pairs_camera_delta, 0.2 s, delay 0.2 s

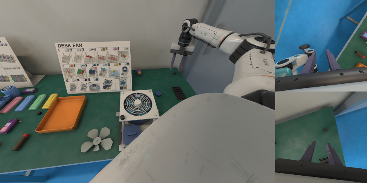R 273 -166 669, 0 71 71, 94 24 -23, 44. L -408 299 142, 0 70 72, -67 -53 52, 40. Base. Head -42 46. Camera 444, 0 -69 -72

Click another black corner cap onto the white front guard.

R: position x=+29 y=-12 z=+50 rotation rx=+0.8 ry=+2.6 rz=+2.2 | L: position x=+0 y=+0 z=+0 rotation rx=-0.1 ry=+0.0 rz=+0.0 | base forward=+0 left=+0 turn_left=+0.0 | head pan=+0.1 tilt=+0.0
